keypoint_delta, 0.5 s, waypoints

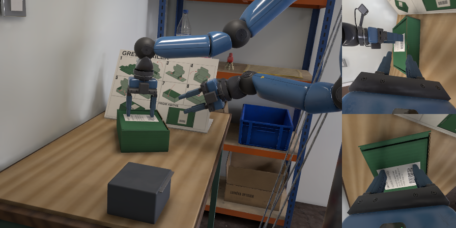R -84 341 1138, -3 100 -1, 98 3 21, 72. L 68 285 1092, -88 42 21, 41 91 -9, 40. Base. Camera 437, 2 28 96, 100 -7 0

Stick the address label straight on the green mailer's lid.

R500505500497501498505500501 L498501501501500500501500500 B501501500
